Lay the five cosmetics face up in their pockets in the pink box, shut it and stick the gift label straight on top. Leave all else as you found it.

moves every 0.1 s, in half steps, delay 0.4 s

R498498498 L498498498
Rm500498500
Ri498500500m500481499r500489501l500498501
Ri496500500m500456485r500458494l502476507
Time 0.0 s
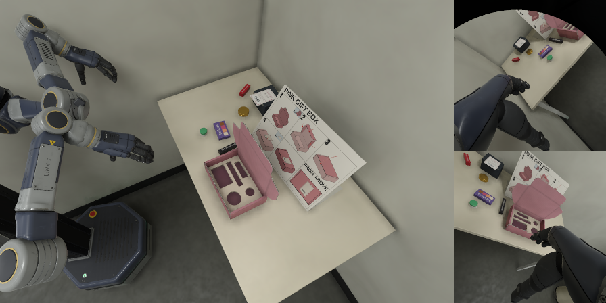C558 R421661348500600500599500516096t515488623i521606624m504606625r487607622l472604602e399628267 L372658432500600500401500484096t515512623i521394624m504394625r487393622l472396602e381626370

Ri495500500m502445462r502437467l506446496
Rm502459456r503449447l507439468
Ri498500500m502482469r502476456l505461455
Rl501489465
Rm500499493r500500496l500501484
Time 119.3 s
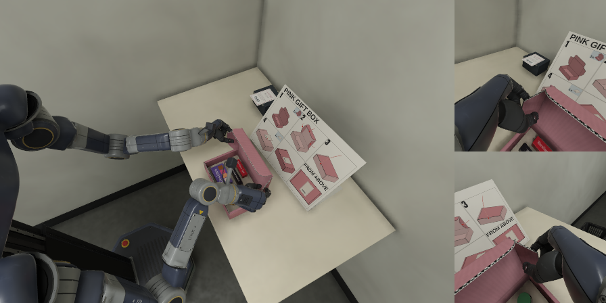C558 R527689332539571559583500444004t514536624i515566626m507544567r490541559l478540554e454685252 L502689384571571495492501400006t514466624i515434626m507457566r490460560l478460554e393686373

R478498509500484500500i500507499m499500502r500500502 L493498480500514500500i500494499m500500502r500500502
R480500509500482500500i501503499m499500502l500500502e495504484 L495498478500518500500i501498500m500500502r500500502l500500501
R482500511500480500500i501499500m500500502e497502484 L497498480500520500500i501502500m500500502r500500502
R484500511500478500500i501496500m500500502r500499501e495502486 L499498482500522500500i501505500l501500501
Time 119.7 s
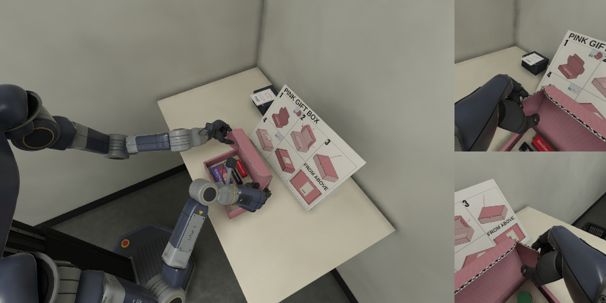C558 R525689333537571560585500447016t515527624i514572625m507544572r490541564l478539557e453685251 L501689383570571492488501401016t515473625i515428624m506456571r490460564l478460558e391687374

R486498511500476500500i501493500l501500501e495502486 L499500482500524500500i502507500
R488500511500476500500i501491500e497500486 L499500484500524500500i502509500
R490500510502476500500i502490500e499498484 L501500486500524500500i502510500l500501501
R490500508502476500500i502490500 L501498488500524498500i502511500
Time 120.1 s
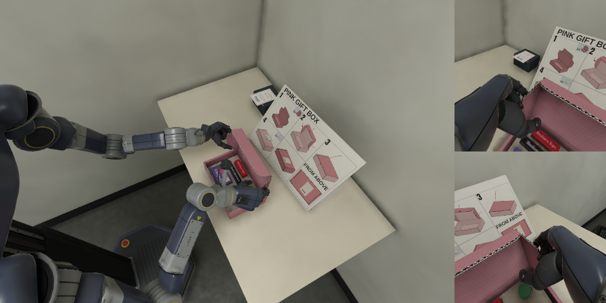C558 R522689335528571564591500460024t515522624i514580625m506543574r490541565l478539559e452686248 L501689379568571483474501403023t514477625i514422625m506456574r490460566l478460559e388688374

R490500508500480500500i502489500 L499498488498520498500i502512499
Ri501492500 L500500494i501508499
R498498500500496500500i501494500 L500500498
Li500503500
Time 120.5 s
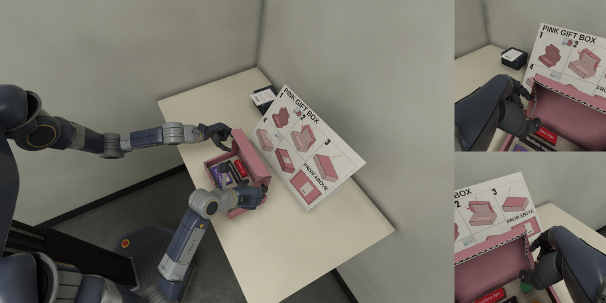C558 R520689337517571568597500476022t515522624i515575625m506543574r490540566l479539560e451686244 L501689376565571471458501409020t514477625i515427625m506456574r490460566l479461560e385688375

Li500501500
R502500490500492500500t500496500i500503500 L492500510500508502500t501504500i500496501
R513498465500478500500i500505500 L479498533500522502500i500494501
R522498447500470500500i500507500 L472496551500532500500t500504500i499493501
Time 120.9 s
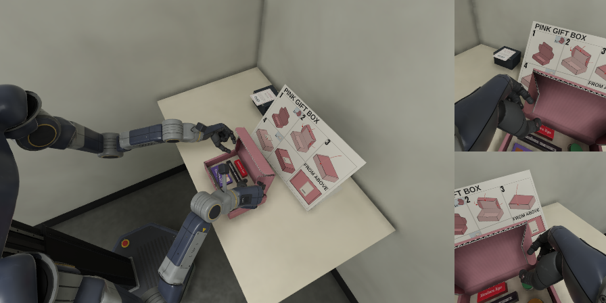C558 R519689337514571569598500480019t515522624i516569625m506543574r490540566l479539560e451686244 L501689376563570468455500411017t515477625i516433625m506456574r490460566l479461560e385688375

R526496445500466500500i500506500 L472494555500534500500i499494500
R526494451500464500500e526470447 L478496549500534500500i499496500e478478549
R524496461500464500500i499500500e536464452 L486496541500536500500
R525496473500466500500e538462464 L494496536500536500500
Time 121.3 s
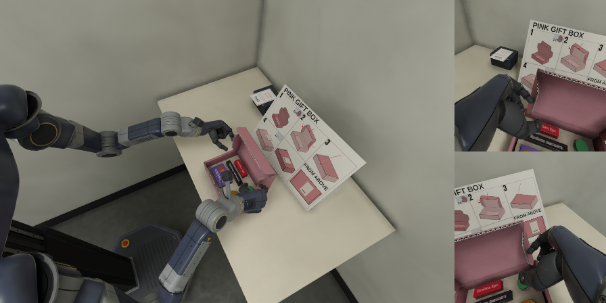C558 R522689331504571570600500494025t515519624i516573625m506544575r490540566l479539560e450686238 L497689382558571459442500419024t515481625i516428626m506456574r490460566l479461560e381687379

R525496481500466500500 L501496530500534500500i500501500
R526496489500466500500 L509494526500534500500i500501500
R526496501500464500500 L517496519500534498500
R527496513500464500500 L529496513500534498500
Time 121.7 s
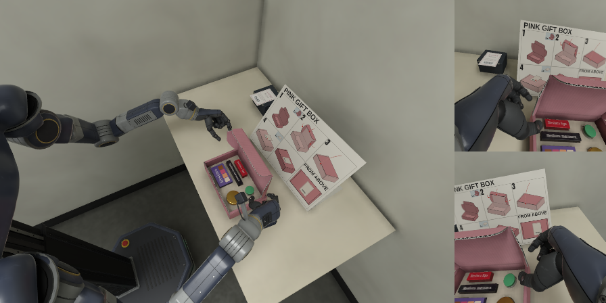C558 R527688322485571569598500521026t515518624i515576625m506543575r490540566l479539560e457679228 L494688391544571445422500437026t515482625i515424626m506456574r490460566l479461560e378681390

R529498527500466500500 L538498506500536500500
R524498535502470500500 L540496496500530500500
R509496534502478500500 L533496485500520498500
R497496528500488500500 L521496477500512498500
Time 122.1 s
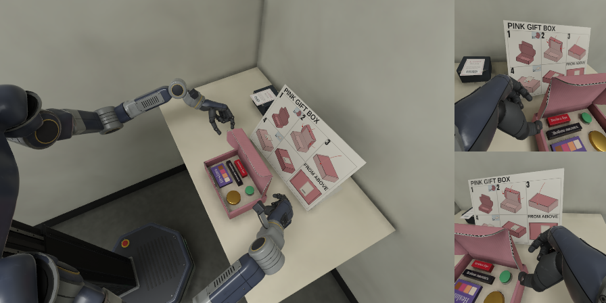C558 R533688322467571562588501547026t515518624i515576625m506543574r490540566l479539560e467670229 L497688396529571436409500459026t515482625i515425626m506456574r490460566l479461560e385673398

R487496523 L509498474
R481498519 L503498474502500500500
R479500519e500500502 L503498472e502500500
R481500521t501500500 L505500472t501499500
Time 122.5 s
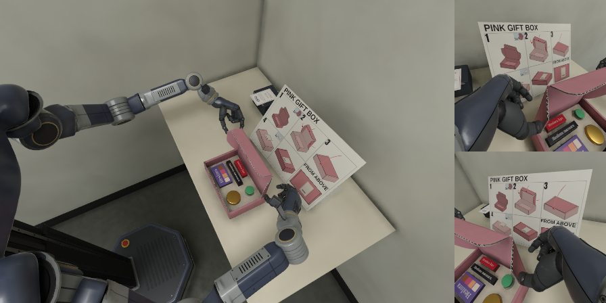C558 R536688329456571556579501561026t515518624i515576625m506543574r490540566l479539560e475664238 L505688393517571431403500476026t514482625i515425626m506456574r490460566l479461560e397666400

R485498521 L507500474
R485500525 L509500474t502499500
R487500525 L511498475
R489498521 L509498480
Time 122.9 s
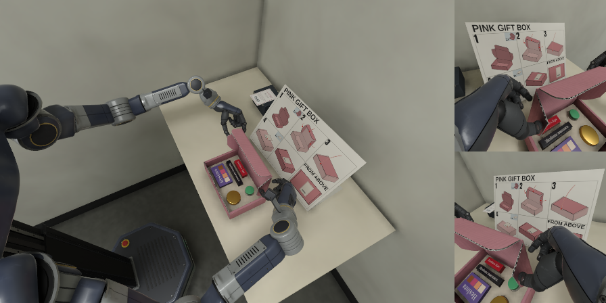C558 R532688334456571556579501561026t514518624i515576625m506543574r490540566l479539560e475664238 L506687388517571432403501476026t514482625i515425626m506456574r490460566l479461560e397666399

Rt502501500
R496498502 Lt503500500
hold
Rt503501501
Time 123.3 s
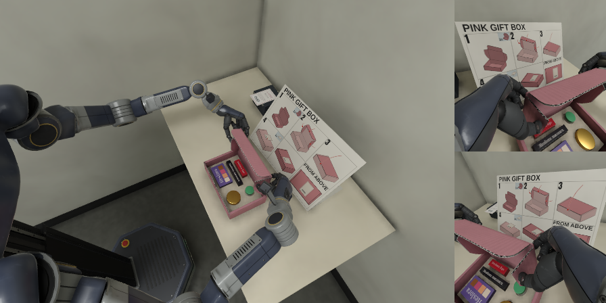C558 R530688339456571555579501561027t514518624i515576625m506543574r490540566l479539560e476664240 L509688383517571432403501476026t514482624i515425626m506456574r490460566l479461560e399667398

Rt502500500i500492500 Lt501500500i500507500
Rt501502500i500497500
Rt502507499i501493499m500500498r500501499l500500499 Li500507500
Rm500500497r500501498l500500498 Lt501499500i500502499
Rt502509499i501494499r500500497 Lt502492499i501507498m500500499r500500499l500500499
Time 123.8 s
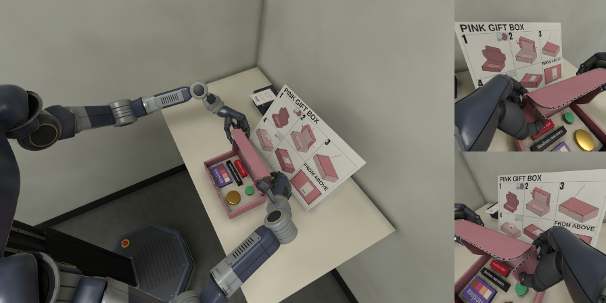C558 R530688339456571556579501561025t514518625i515574626m506543574r490540566l479539560e476664241 L509688382517571432403501476026t514482624i515426626m506456574r490460566l479461560e399667398

Rm500500498r500500497l500500498 Li501507498m500500498r500500498l500499498
Rt501507499i500495499m500500498 Li501507499m500500497r500500497
Rt501508499i500494499m500500497r500501498l500501498 Lt501492499i501508498m500500497r500500497l501500498
Rt501509499i500492499m500500497r500501498l500501498 Lt501492499i501509498m500500497r500500497l501500498
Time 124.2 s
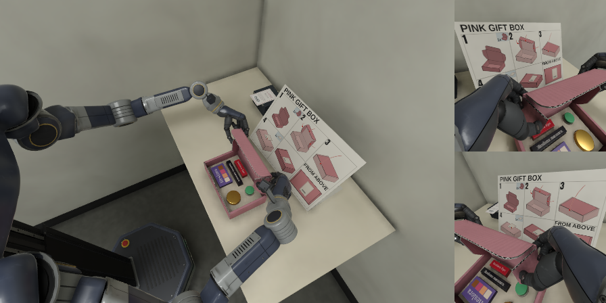C558 R530688339456571556579501561019t514522624i516569625m506543572r490541564l479539558e476664241 L509688383517571432403501476022t514481624i515432625m506456574r490460566l479461560e399667398

Rt501510498i501492498m500500497r500500497l501501498 Lt501490499i501510498m500500497r500500497l501499498
Rt501511498i501490498m500500497r500500497l500501498 L498498498t501490498i501511497m500500497r500500497l500500498
Ri501490497m500500497l500501498 Lt501490498m500500497r500500497l500500498
Ri501491498m500500497r499501497l500500498 Li501510497m500500497l500500498
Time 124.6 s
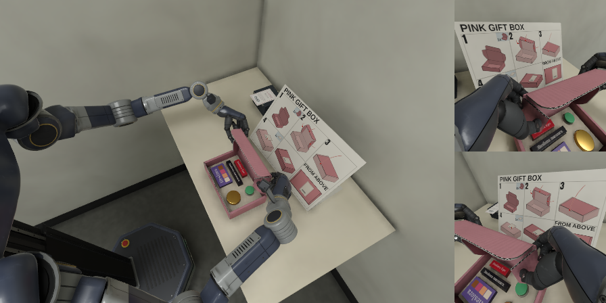C558 R530688339456571556579501561015t514525624i516567625m506544569r490541561l478540556e476664241 L509688382517571432403501476017t515477624i516435625m506456571r490460563l479461557e399667398

R500498496t501508498i501491498m500501498l500501498 Li501509498m500500497r500499497l500499498
Rt501508498m500501498l500501498 Lt500493499m500500497l500499498
Rt501509498r500501499 Lt500492498l500499498
Rm500501499 Li501509498m500499498r499499499l500499498
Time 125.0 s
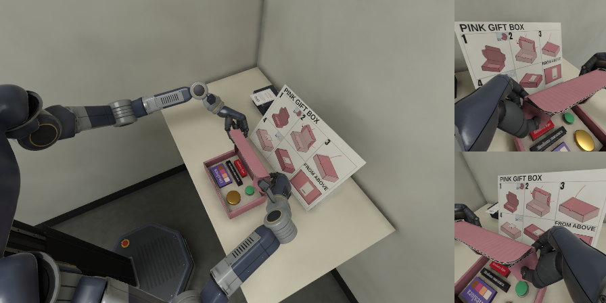C558 R530688339456571556579501561009t515529624i516563624m506544565r490541558l478541553e476664241 L509688382517571432403501476011t515473623i516439624m506456567r490460559l479460554e399667398

Rt501507499r500501499 Lt500492499i501508498r499499499
Rt501506499 Lt500494499
Rt500504499i500494498 Lt500495499i501507498r500499499
Ri500495499 Lt501497500i501505499
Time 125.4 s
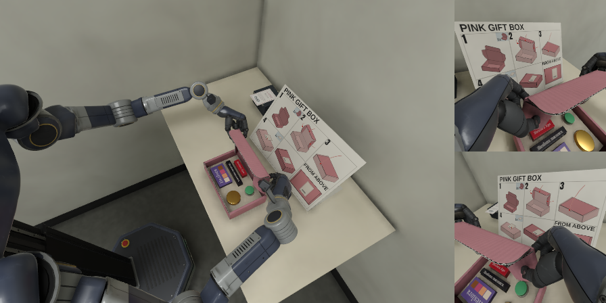C558 R530688339456571556579501561008t515531623i516562625m506545563r490542556l478542551e476664241 L509688382517571432403501476009t515472623i516440625m507456564r490459557l478459552e399667398

R490500494504500494500t500502500i500497500m500499502r500500501l501499501 L490500496502500494500t500499500i500502500m500500501r500500501l501500501
R475504487509500482500m500499503r500499502l501499502 L474506489509500482500t500499500m500501503r500500502l501501502
R463510480513500473500i500498500m500499504r500499503l501499502 L461510482513500473500m500501504r500501503l501501503
R457514480513498469500l500499502 L459512478515500471500t500499500
